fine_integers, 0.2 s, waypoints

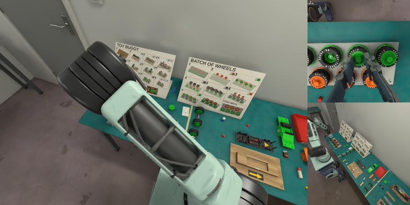R 267 459 60, 0 1 -100, -26 97 1, 27. Base. Camera -13 160 768, 53 20 -82, 35 -94 0
26723,45927,5952,4079,-31122,-107,2704,0,0,0

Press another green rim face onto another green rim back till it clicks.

26724,45927,6252,4195,-31058,-50,2708,1,-69,0
